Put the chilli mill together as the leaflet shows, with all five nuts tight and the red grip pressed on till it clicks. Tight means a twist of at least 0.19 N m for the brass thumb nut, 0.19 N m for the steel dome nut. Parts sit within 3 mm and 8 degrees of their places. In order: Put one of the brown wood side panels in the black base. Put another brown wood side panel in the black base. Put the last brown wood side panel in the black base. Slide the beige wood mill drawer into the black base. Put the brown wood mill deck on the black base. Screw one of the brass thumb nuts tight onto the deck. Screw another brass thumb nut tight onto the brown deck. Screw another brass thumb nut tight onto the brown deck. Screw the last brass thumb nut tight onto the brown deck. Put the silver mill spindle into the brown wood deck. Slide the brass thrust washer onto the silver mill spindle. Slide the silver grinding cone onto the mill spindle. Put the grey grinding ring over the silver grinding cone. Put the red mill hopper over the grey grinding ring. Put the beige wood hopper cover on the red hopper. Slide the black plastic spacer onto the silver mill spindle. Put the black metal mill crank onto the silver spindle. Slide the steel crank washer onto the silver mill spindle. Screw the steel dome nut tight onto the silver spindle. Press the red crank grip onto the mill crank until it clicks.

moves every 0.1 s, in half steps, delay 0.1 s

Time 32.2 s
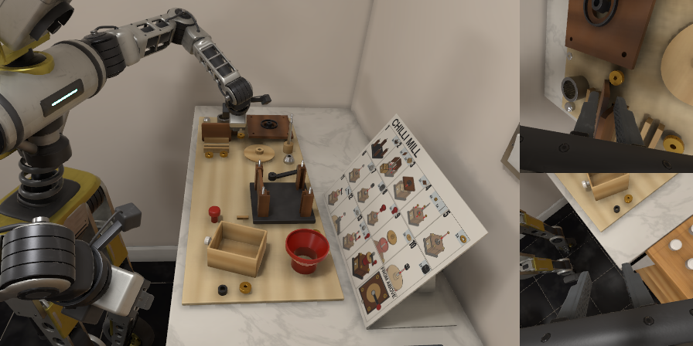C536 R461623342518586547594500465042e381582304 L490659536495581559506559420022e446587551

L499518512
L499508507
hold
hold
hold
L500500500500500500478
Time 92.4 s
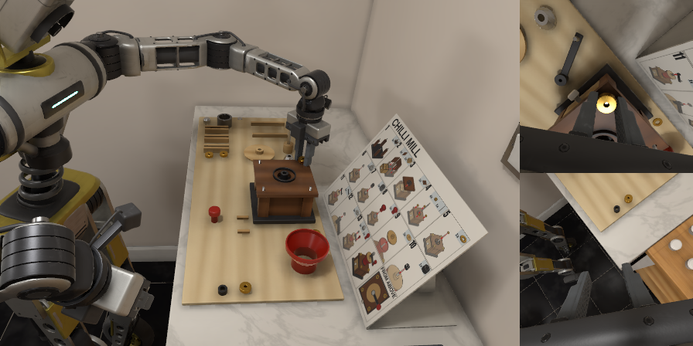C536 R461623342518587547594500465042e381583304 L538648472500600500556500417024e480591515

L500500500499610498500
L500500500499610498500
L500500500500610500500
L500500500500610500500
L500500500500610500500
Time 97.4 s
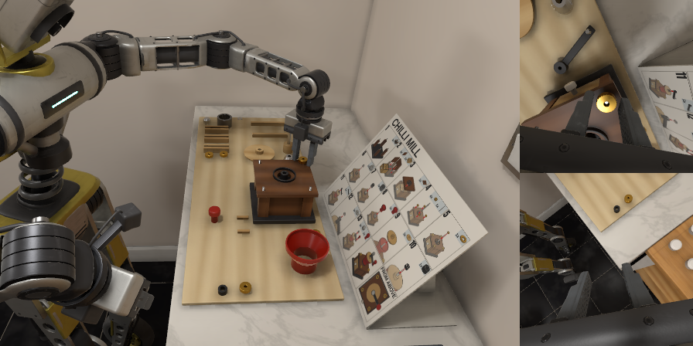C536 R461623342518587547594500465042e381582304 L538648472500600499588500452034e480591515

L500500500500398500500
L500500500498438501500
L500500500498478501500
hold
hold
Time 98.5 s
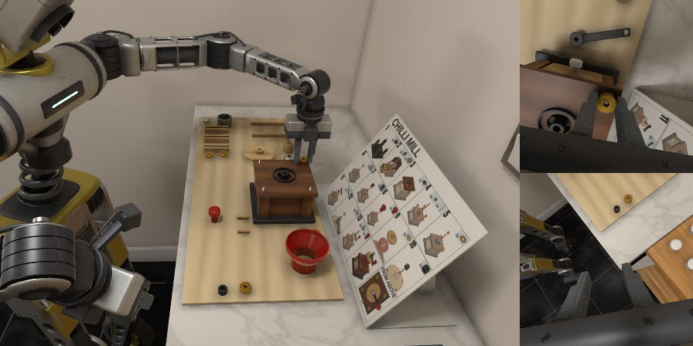C536 R461623342518587547594500465042e381583304 L538648472500600499600500510024e480591515

L500500500499588498500
L500500500499606498500
L500500500501610497500
L500500500501610497500
L500500500500610500500
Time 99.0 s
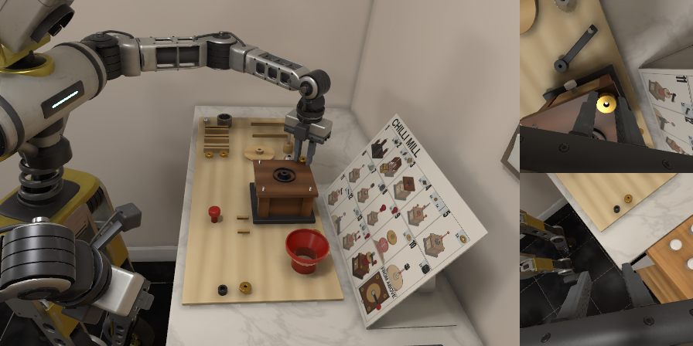C536 R462623342518587547594500465042e381583304 L538648472500600499585500447024e480591515

L500500500500610500500
L500500500500610500500
L500500500499610498500
L500500500499610498500
L500500500500610500500e500492500
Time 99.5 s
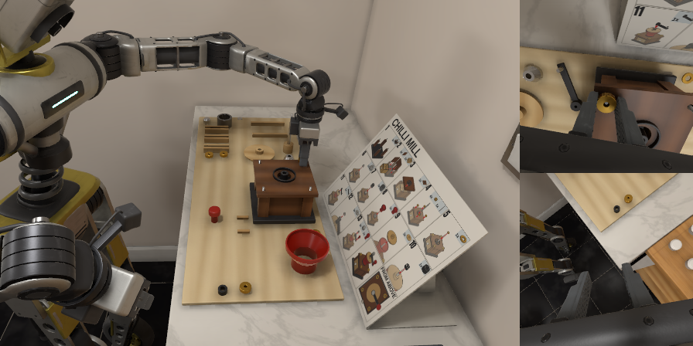C536 R461623342518586547594500465042e381583304 L538648472500600500486500401024e479592515

L500500500500610500500
L500500500500610500500
L500500500500610500500
L500500500500610500500
L500500500500608500500
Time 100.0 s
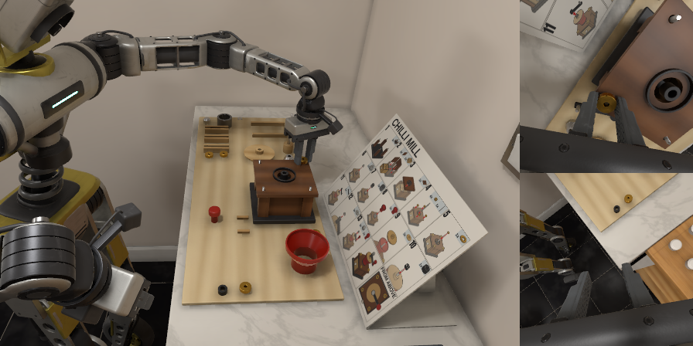C536 R461623342518587547594500465042e381582304 L538648472500600499407500462024e480591515

L500500500499608498500
L500500500499610498500
L500500500500610500500
L499498498500610500500
L499498498500610500500
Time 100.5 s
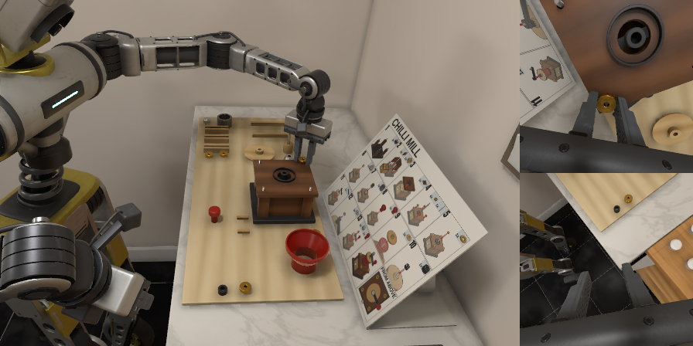C536 R461623342518587547594500465042e381582304 L538648472500600499415500552024e480591515

L500498500499610498500
L500498500499610498500
L500498500499602498500
L500498500500564500500
L500498500500524500500
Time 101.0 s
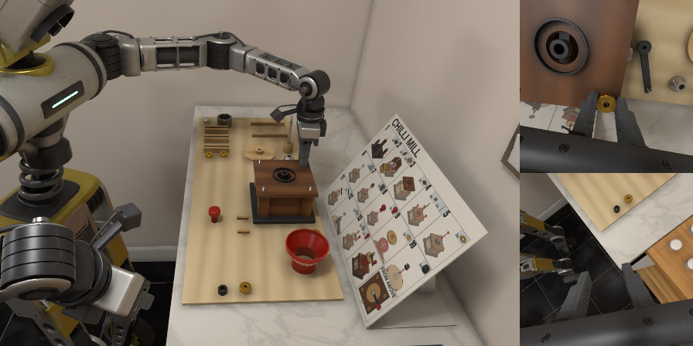C536 R462623342518587547594500465042e381582304 L538648472500600499510501599024e479592515

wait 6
L500496500
hold
hold
L500496500500498500510
hold
hold
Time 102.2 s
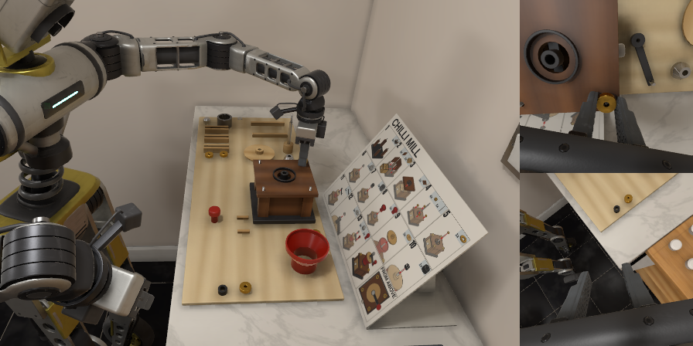C536 R462623342518587547594500465042e381582304 L538648472500600499520501598025e480592515

hold
L499502498500478500500
L497502499500434500500e499494503
L498502501500404500500
L501500502500396500500
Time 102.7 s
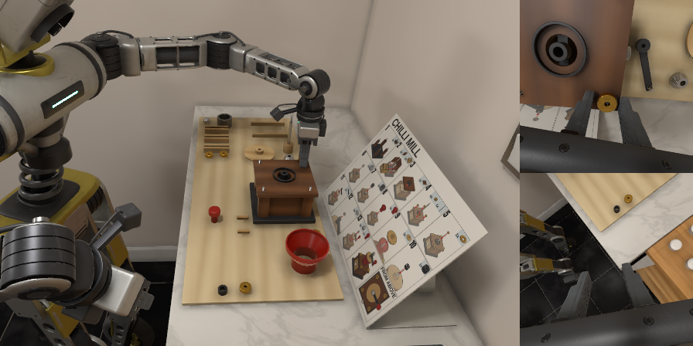C536 R462623342518587547594500465042e381582304 L538648472500600499506501600034e479591515

L500500500500394500500
L500500500500394500500
L500500500500394500500
L500500500498394501500
L500500500498394501500
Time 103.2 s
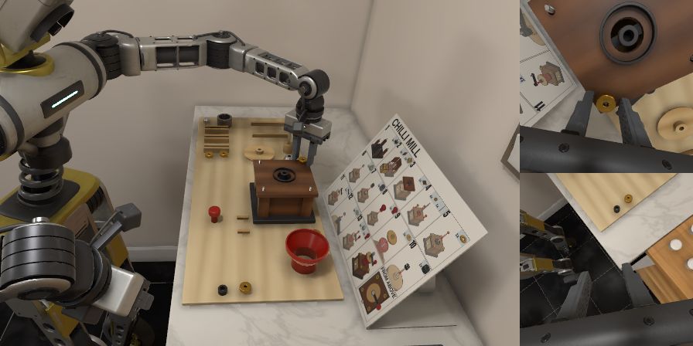C536 R461623342518587547594500465042e381582304 L538648472500600500414501551034e479591515

L500500500501394502500
L500500500501396502500
L500500500500396500500e502496499
L500500500500394500500
L500500500500394500500
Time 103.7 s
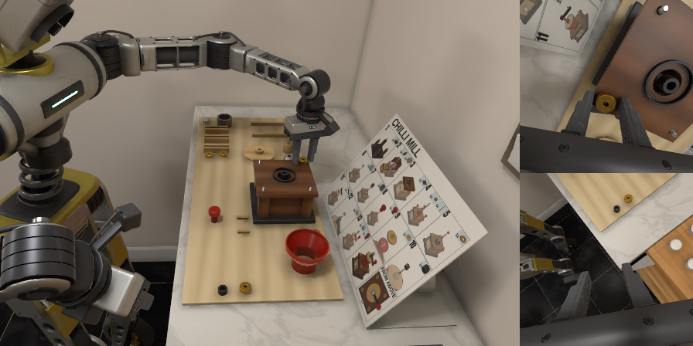C536 R461623342518587547594500465042e381582304 L538648472500600500410500455034e480591515

L500500500500394500500
L500500500500394500500
L500500500500394500500
L500500500500394500500
L500500500500394500500e502492499
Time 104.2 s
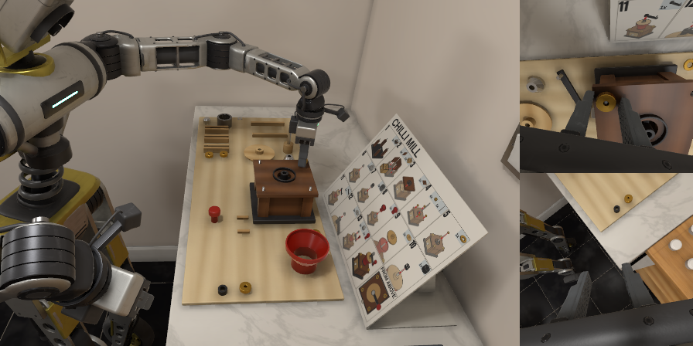C536 R461623342518586547594500465042e381582304 L538648472500600499480500402034e480591515

L500500500500396500500
L500498500500396500500
L500500500500394500500
L500500500500394500500
L500500500498394501500
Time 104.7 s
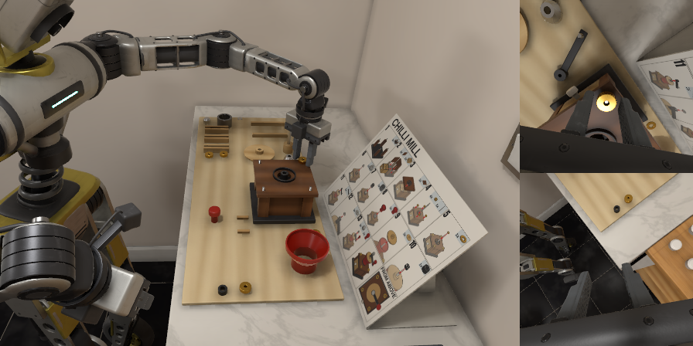C536 R461623342518587547594500465042e381582304 L538648472500600500578499438034e479591515

L500500500498418501500
L500500500501460502500
L500500500
hold
hold
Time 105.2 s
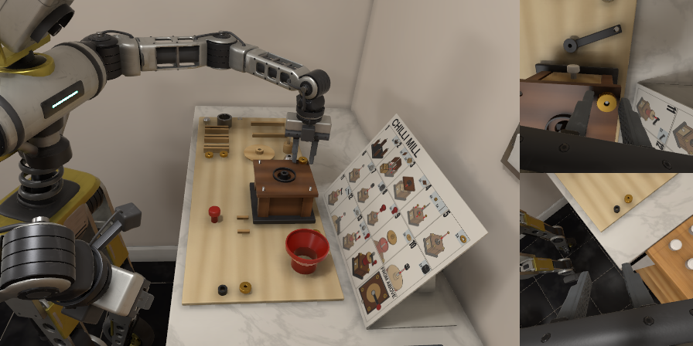C536 R461623342518587547594500465042e381582304 L538648472500600500600500491034e480591515

hold
hold
L500502500
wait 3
L500500500500500500478
hold
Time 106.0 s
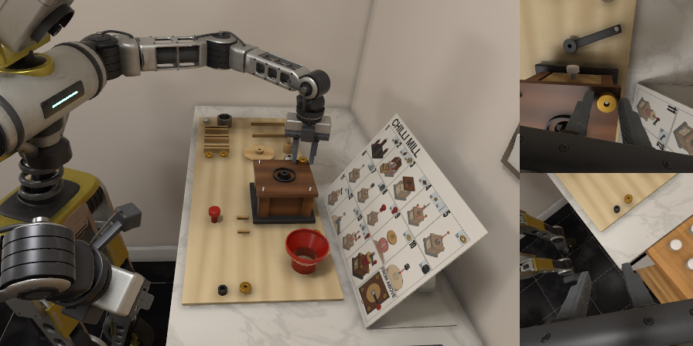C536 R461623342518587547594500465042e381582304 L538648472500600500600500491034e480591515

hold
hold
L500500500500524500500
L500500500500564500500
L500500500499592498500
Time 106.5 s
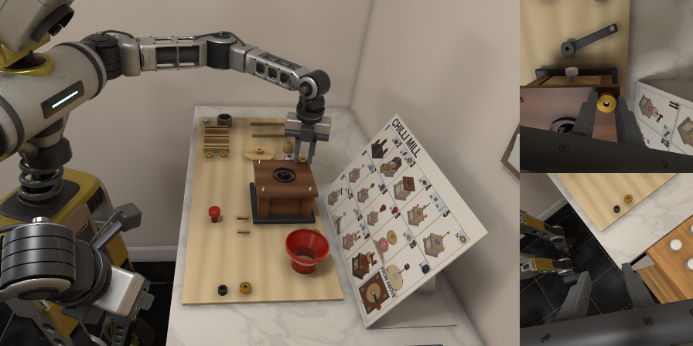C536 R461623342518586547594500465042e381582304 L538648472500600500597500477024e480591515

L500500500499602498500
L500500500500602500500
L500500500500602500500
L500500500500602500500
L500500500499602498500
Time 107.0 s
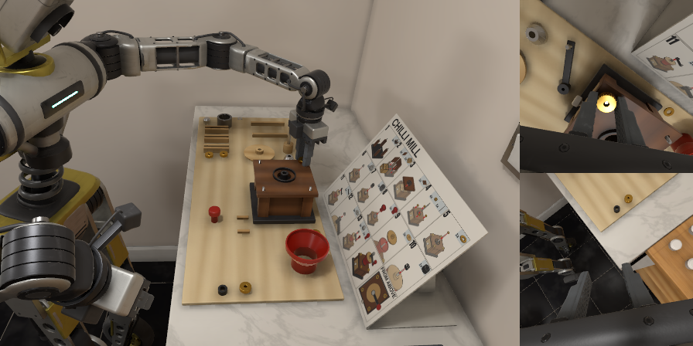C536 R461623342518587547594500465042e381582304 L538648472500600500537500407024e480591515

L500500500499602498500
L500500500500604500500
L500500500500604500500
L500500500500602500500e500494500
L500498500500602500500
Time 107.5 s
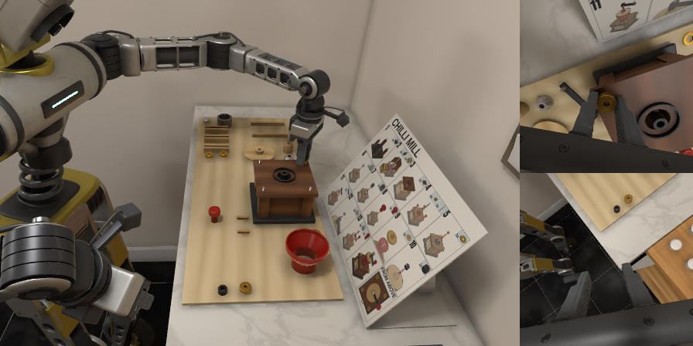C536 R462623342518587547594500465042e381582304 L538648472500600500444500417024e479592515

L499498498500602500500
L499498498499602498500
L499498498499602498500
L499498498500602500500
L499498498500604500500
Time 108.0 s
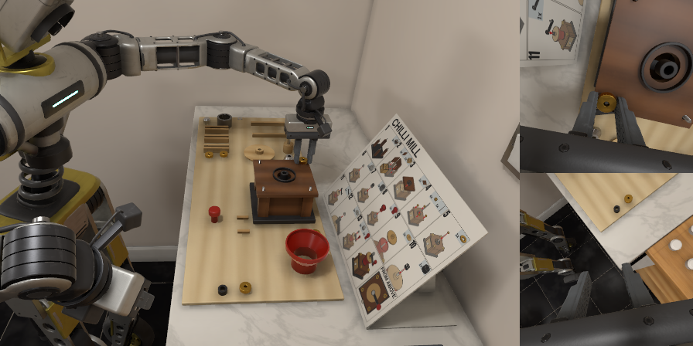C536 R462623342518587547594500465042e381582304 L538648472500600499400500499024e479591515

L499498498500604500500
L499498498500602500500
L499498498500602500500
L499498498500604500500
L500498500499604498500
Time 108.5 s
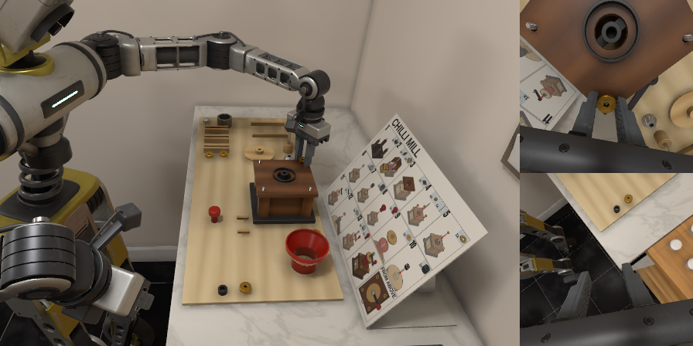C536 R462623342518587547594500465042e381582304 L538648472500600500435500576024e480591515

L500500500499602498500
L500500500500580500500
L500500500500540500500
hold
hold
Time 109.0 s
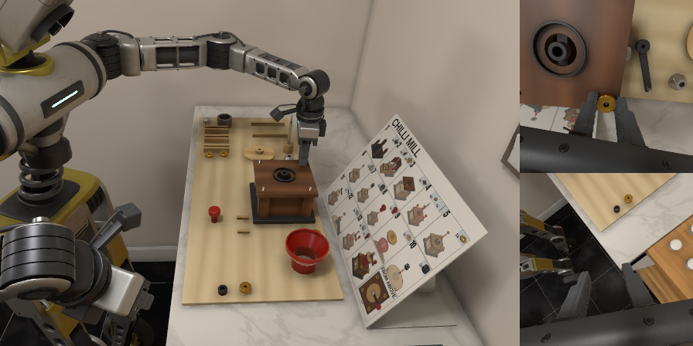C536 R461623342518587547594500465042e381582304 L538648472500600499505501600024e479591515

L500500500500514500500
L500500500500526500500
L500500500500520500500
L500500500500510500500
hold
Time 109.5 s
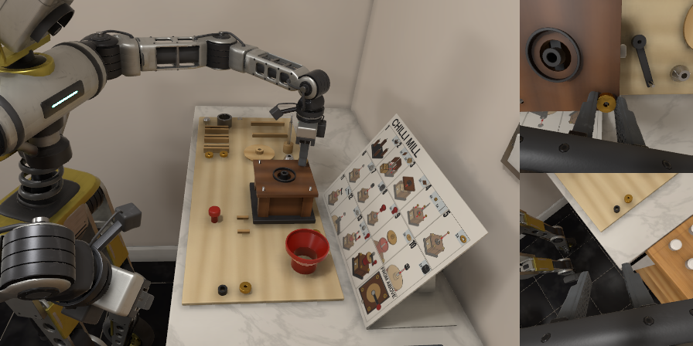C536 R461623342518587547594500465042e381582304 L538648472500600499517501599023e479591515

hold
L500500500500502500518
hold
hold
L500500500
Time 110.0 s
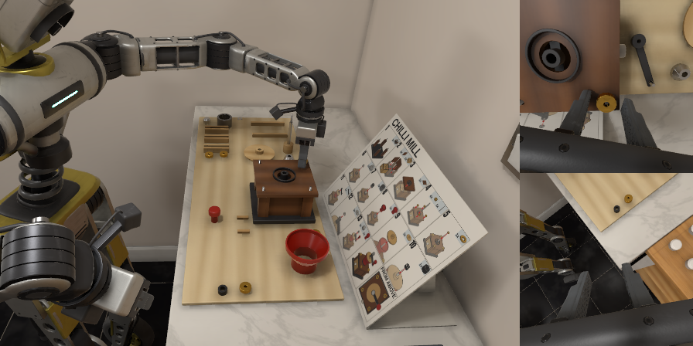C536 R461623342518587547594500465042e381582304 L538648472500600499518501598041e479592515

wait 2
L500490500500498500500
L499478498500496500500e502484499
L496468491500488500500
L493464481500476500500
L488470470500460500500
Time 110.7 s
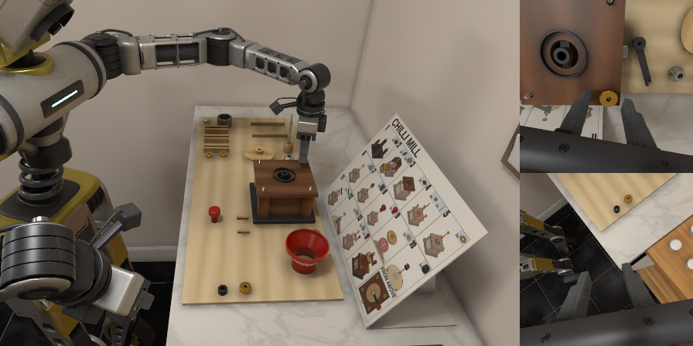C536 R461623342518587547594500465042e381582304 L537643471500600499512501599041e480589515

L486478460500444500500
L482490451500434500500
L478496448500430500500
L478500448500426500500
L480502447500426500500
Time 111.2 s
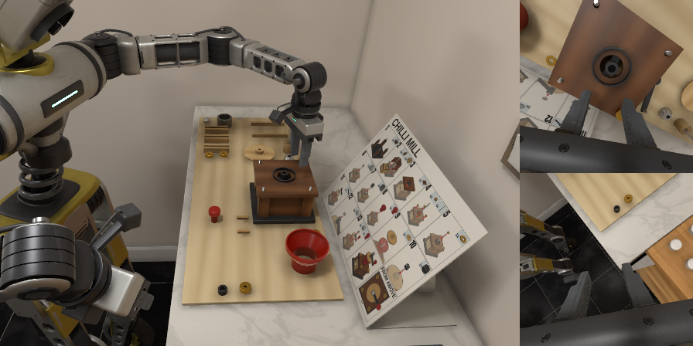C536 R461623342518587547594500465042e381582304 L532639459501600500456500590041e481587511

L480502447500426500500
L479502446498426501500
L477502447498426501500
L478502448500426500500e506494471
L480502447500426500500
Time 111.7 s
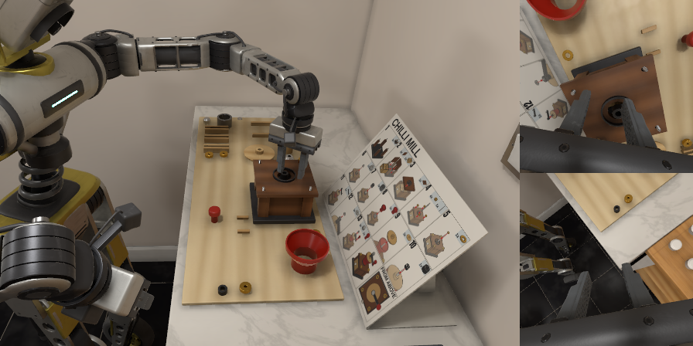C536 R461623342518587547594500465042e381582304 L526640444500600500408500540041e484588503

L479502446500426500500
L480504447500426500500
L480508447500426500500
L480512447499426498500
L478516448499426498500
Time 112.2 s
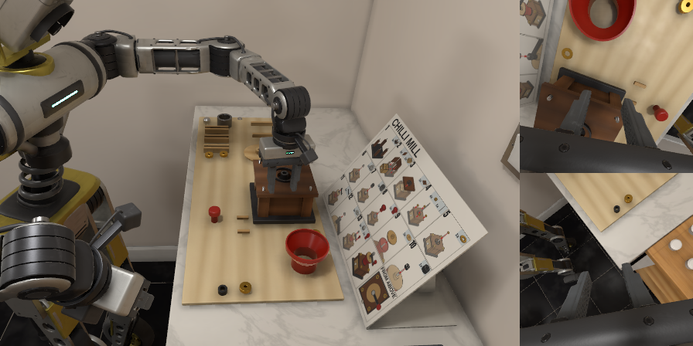C536 R461623342518587547594500465042e381582304 L521641429500600501404500471041e485587493

L478518448498426501500
L480518447498426501500
L479518446500426500500
L479520446500426500500
L480522447500426500500
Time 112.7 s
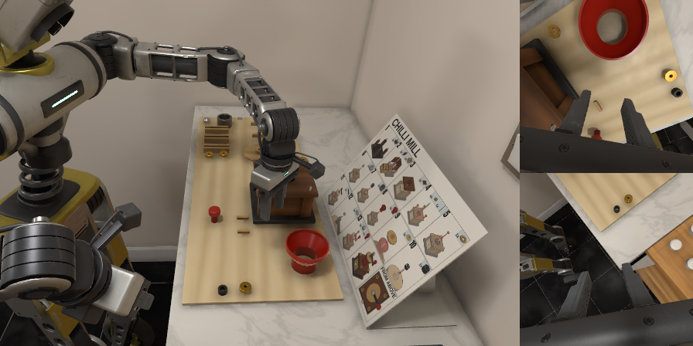C536 R461623342518587547594500465042e381582304 L515646415500600500446500416041e486590482

L480520447500426500500
L478520448499426498500
L478520448499426498500
L480520447500426500500
L479520446500428500500
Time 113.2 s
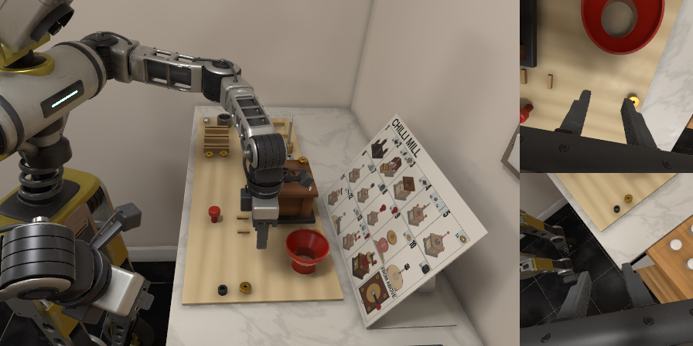C536 R461623342518587547594500465042e381582304 L509652400500600500514500401041e484593469

L480520447500428500500
L479520450499430498500
L482522457499440498500
L488524468498454501500
L493520479498472501500
